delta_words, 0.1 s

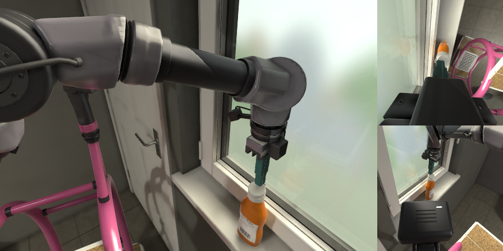R 155 402 381, 4 100 3, -80 5 -60, 0. Camera 630, -2 54 84, 100 4 0

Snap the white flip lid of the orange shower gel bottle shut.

R right 7 down 12 away 6 tipaway 0
